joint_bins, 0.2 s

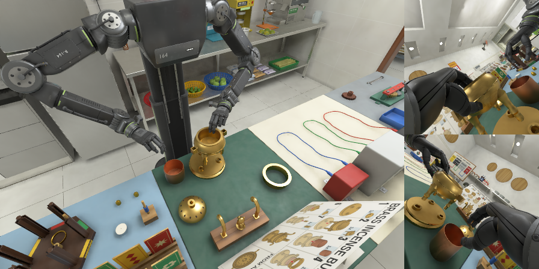R joints 44 78 -113 127 107 42 -54, 334 -213 133, 45 26 -86, 74 43 52, 31, tips 13 17 105, 20 61 106, 5 61 105, -8 34 56, -18 32 50. L joints 2 44 -56 116 -101 -11 128, 370 14 156, 48 -58 -66, -43 50 -75, 25, tips 13 -18 105, 19 -58 105, 5 -53 105, -9 -36 47, -18 -35 43. Torso joints 854. Base. Camera 872 -298 705, -64 33 -69, 49 87 -4

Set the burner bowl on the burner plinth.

128 128 128 128 128 128 128 97 128 128 128 128 128 128 128 128 128 128 128 128 128 128 128 155 132 99 119 104 118 162 33 127 129 129 128 128 128 128 128 128 128 128 128 128 128 128 128 128 128 128
